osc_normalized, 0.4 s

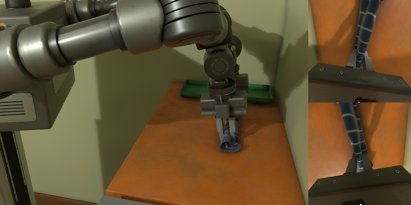R 578 -147 878, 18 -1 -98, 91 -37 17, 17. L 629 -22 879, 14 -12 -98, -91 37 -18, 18. Base. Camera 337 -831 1283, 6 92 -40, 100 -8 -2

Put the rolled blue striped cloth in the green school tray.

[-0.001, 0.000, 0.030, 0.000, 0.000, 0.000, 0.74, 0.000, 0.001, 0.024, 0.000, 0.000, 0.000, 0.73, 0.000, 0.000, 0.000]
